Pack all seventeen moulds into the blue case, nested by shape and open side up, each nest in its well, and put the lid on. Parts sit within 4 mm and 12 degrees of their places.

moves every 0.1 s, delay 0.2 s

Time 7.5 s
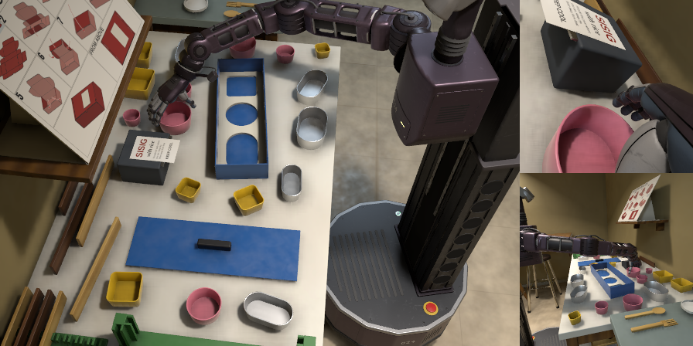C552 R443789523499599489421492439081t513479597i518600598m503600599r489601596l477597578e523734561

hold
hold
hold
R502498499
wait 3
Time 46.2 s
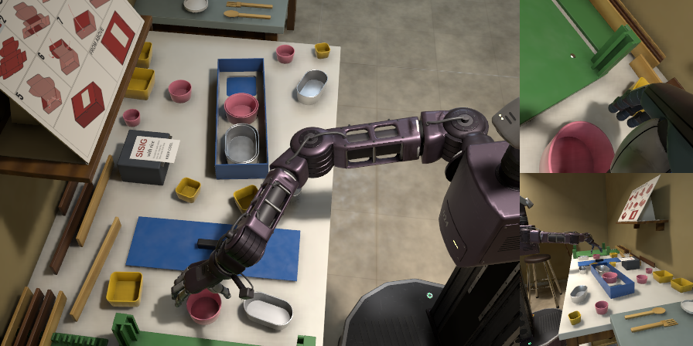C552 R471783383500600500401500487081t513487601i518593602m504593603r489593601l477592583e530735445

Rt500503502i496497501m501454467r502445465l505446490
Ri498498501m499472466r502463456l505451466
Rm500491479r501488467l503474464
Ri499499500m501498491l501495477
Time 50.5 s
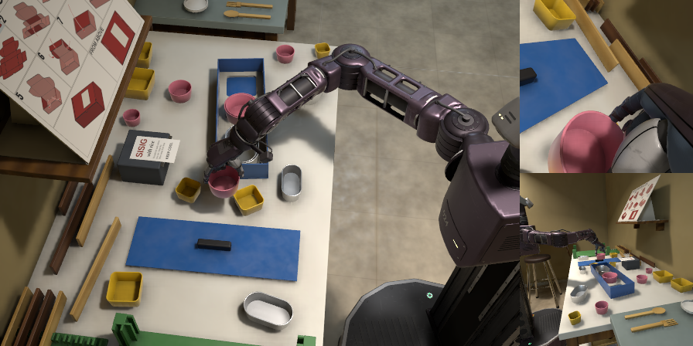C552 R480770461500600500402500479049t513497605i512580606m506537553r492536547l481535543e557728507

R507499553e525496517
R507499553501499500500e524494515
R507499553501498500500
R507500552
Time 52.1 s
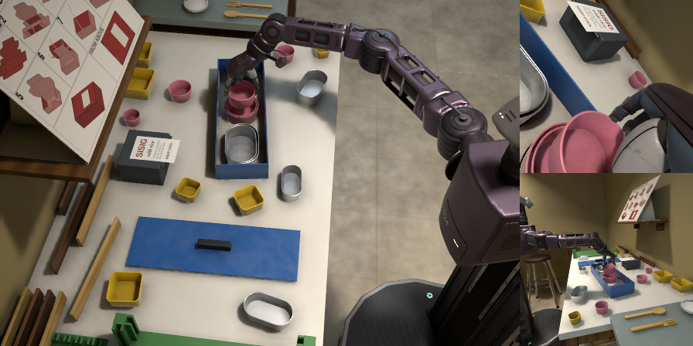C552 R489772531500600501404500472049t513497605i512580606m506537553r492536547l481535543e573727517

hold
hold
R500505498
R499511498
R499516498499500500500
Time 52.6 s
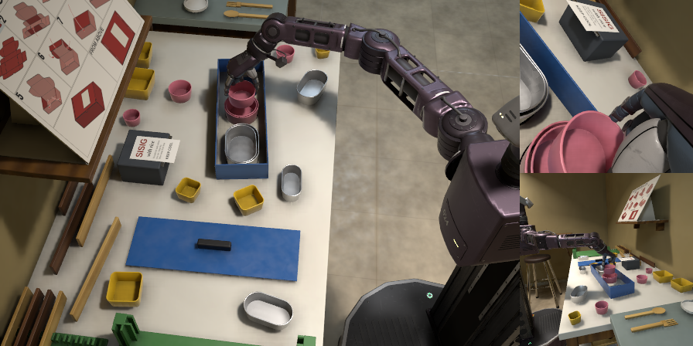C552 R489773531500600501404500472049t513497605i512580606m506537553r492536547l481535543e573727517

R500519498
R501517499
R501514499
R501509499
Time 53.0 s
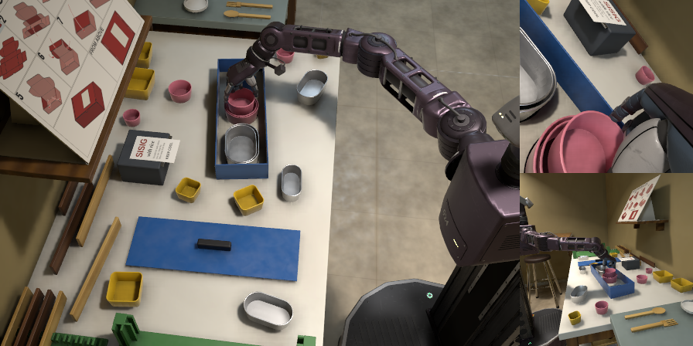C552 R488781531500600500404500472049t513497605i512580606m506537553r492536547l481535543e571730516

R501505499
hold
hold
hold
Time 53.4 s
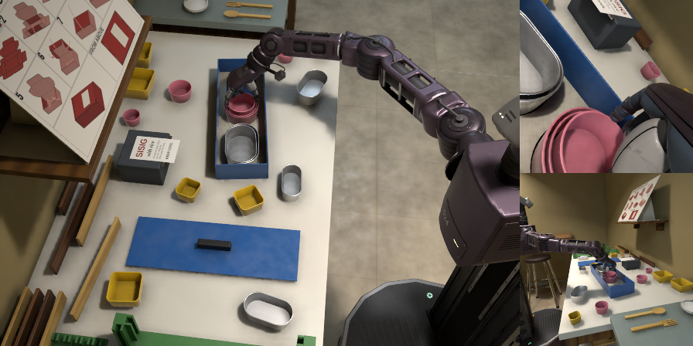C552 R488784531500600500404500472049t513497605i512580606m506537553r492536547l481535543e571731516

hold
Rt500517501i501484501
R500498499t500506501i500495501
R500497499t500499500i500501500
R501497498t500497500i500503500
Rt500496499i500504499
R501499499t500494498i500507498m500499504r500499503l500499503
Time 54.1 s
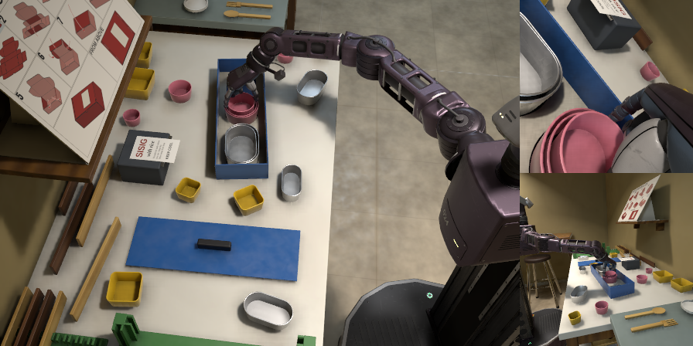C552 R488783531500600499404500472053t513494604i512583605m506537553r492536547l481535543e571731516

Rt500496499i500505499m500499506
Rm500499506r500498506l501498505
Rm500500505r500499503l500500503
Rm500500504l500500502
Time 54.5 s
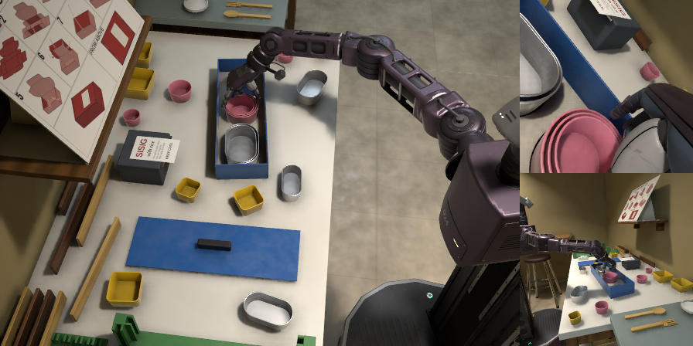C552 R488783531500600500404500472061t512489603i512589604m506536558r492535550l482534546e571731516

R501498499t500501500r500500503l501500503
R501494499t500507502i500494502m500500501l501499502
R502489500t500503501i501500500r500500503
R507485502500499500500i500499500
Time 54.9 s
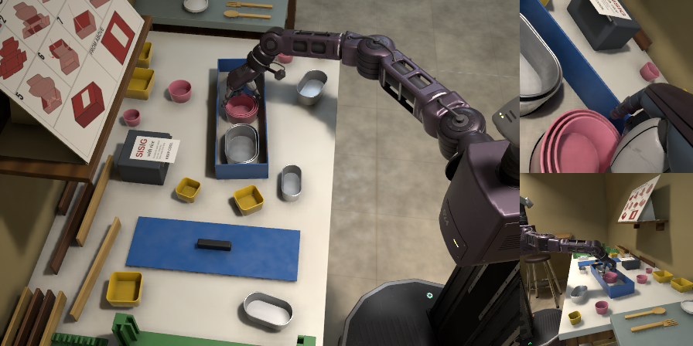C552 R488782531500600500404500472058t513491604i512587604m506536562r492534554l482533550e571730516

R513484506500498500500
R522488512500497500500
R530494517500497500500
R538498521500496500500i500503499
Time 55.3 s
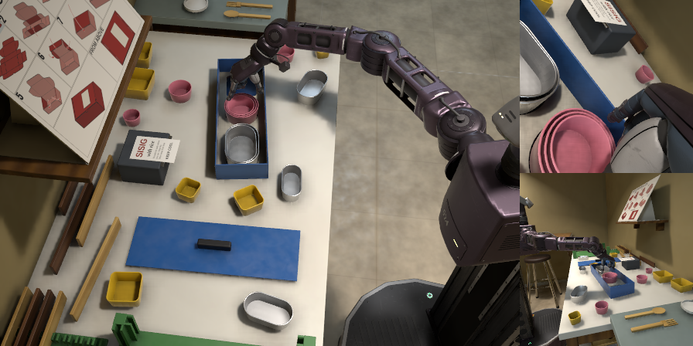C552 R493777534500600500405500469054t512493604i513583606m506536562r492534556l482533550e576728518

R541499522500496500500
R538499521500496500500
R533499518500496500500
R525500514500497500500
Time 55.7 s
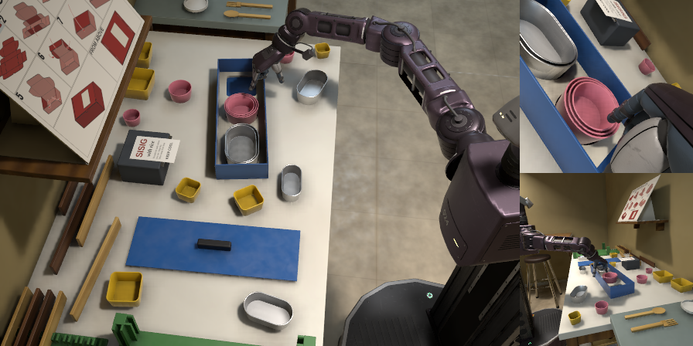C552 R509776543500600500407500464054t513493604i513583606m506536562r492534556l482533550e588725522

R520500511500498500500
R513500507
R508499503500499499500
R503499500
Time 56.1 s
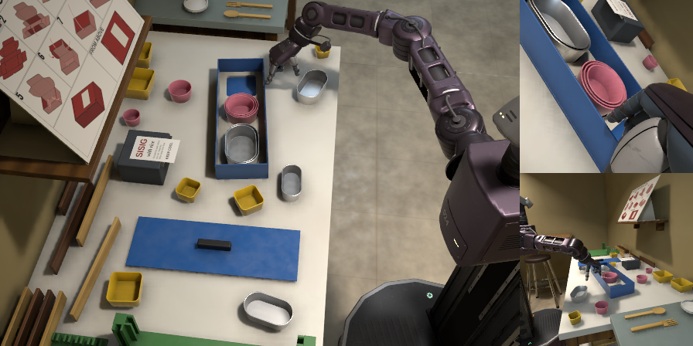C552 R518776548499600500408499461054t513493604i513583606m506536562r492534556l482533550e593723523

R501499499
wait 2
R500500499 B500499500
B498496504
B495490510
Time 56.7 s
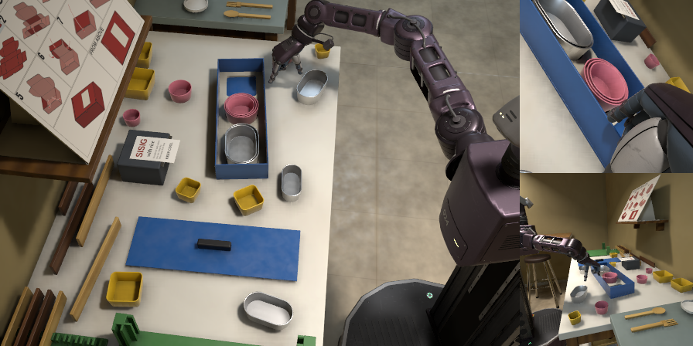C552 R519776549500600500408500460055t513493604i513584605m506536562r492534556l482533550e593723523

B492483517
B490476523
B487470529
B484464534
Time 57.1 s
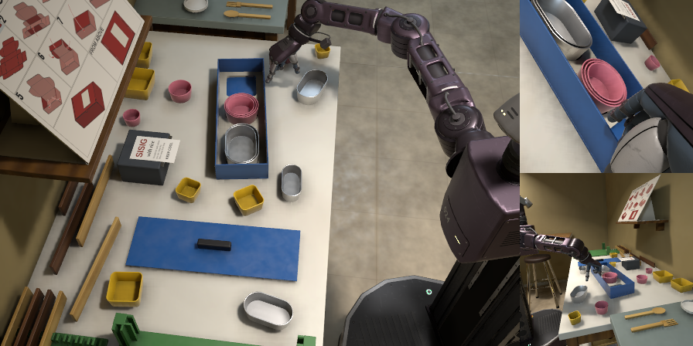C552 R516776550500600500410500457055t513493604i513584605m506536562r492534556l482533550e590723529

B482459540
B481454544
B479450549
B477446552
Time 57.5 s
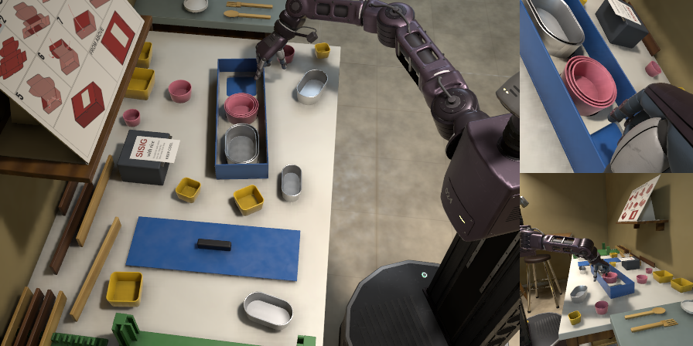C552 R505776554500600500415500447055t513493604i513584605m506536562r492534556l482533550e581723541

B477444554
B476441557
B476441558
B475440558
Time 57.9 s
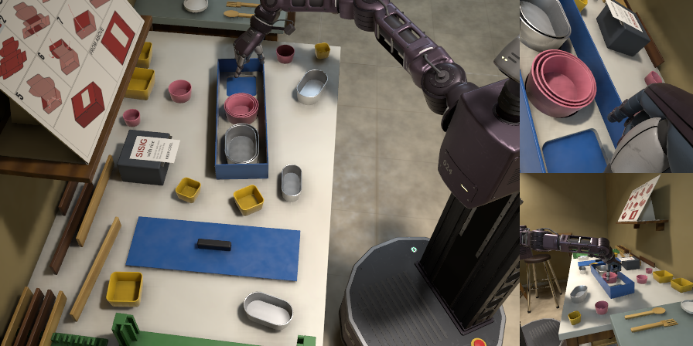C552 R490776558500600500424500434055t513493604i513584605m506536562r492534556l482533550e565723557

B475440558
B476441556
B477443555
B478446552
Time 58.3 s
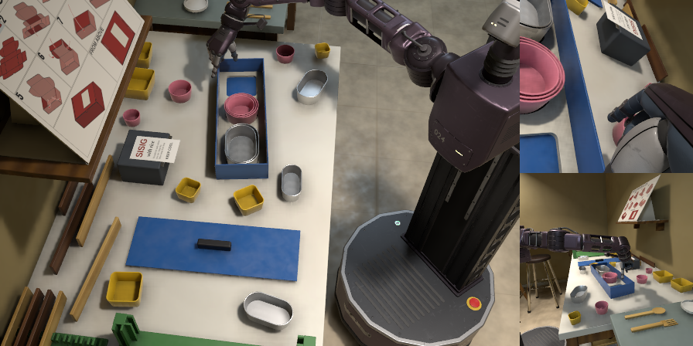C552 R472776558500600500437500422055t513493604i513584605m506536562r492534556l482533550e547723572

B479449549
B480454544
B482459540
R501499498500500501500 B485465535
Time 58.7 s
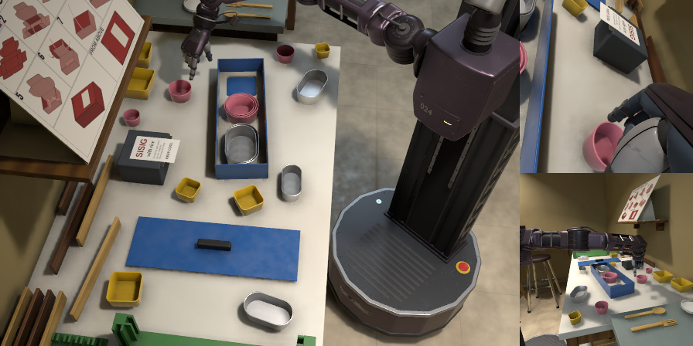C552 R456776557500600500450500413055t513493604i513584605m506536562r492534556l482533550e529723581

B487470530
B489476524
B492482517
B495489511
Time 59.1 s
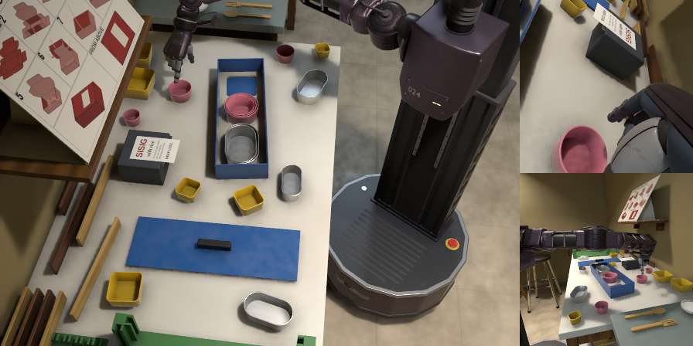C552 R446776554500600500459499409055t513493604i513584605m506536562r492534556l482533550e517722586

hold
hold
hold
hold
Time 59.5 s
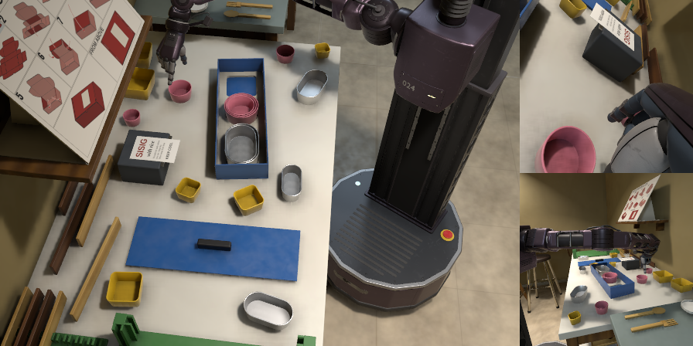C552 R443776553500600500462499408055t513493604i513584605m506536562r492534556l482533550e515722586

hold
hold
hold
hold
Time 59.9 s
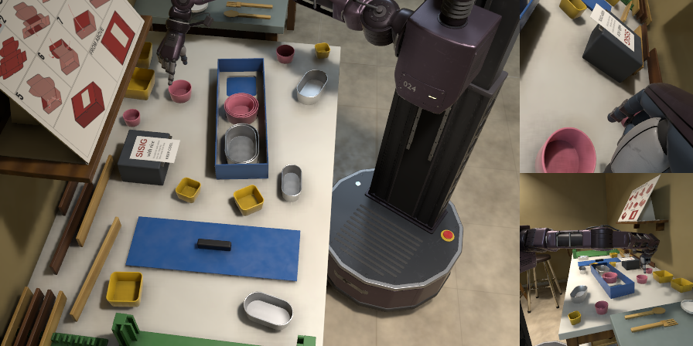C552 R443776553500600500461499408055t513493604i513584605m506536562r492534556l482533550e515723586

R501505498
R502511497
R502518496
R502522495
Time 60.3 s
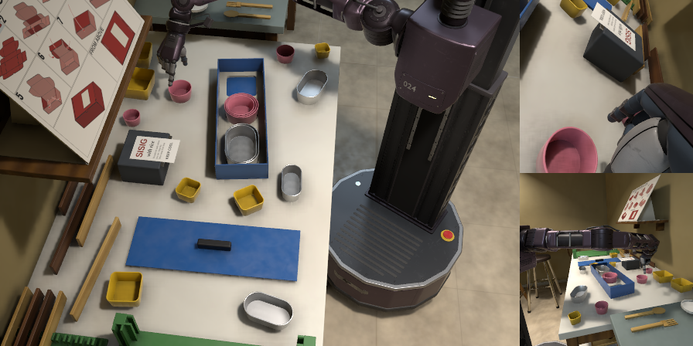C552 R443779552500600500461499408055t513493604i513584605m506536562r492534556l482533550e514723586

R502521496501499500500
R501517497
R501511499
R501506499
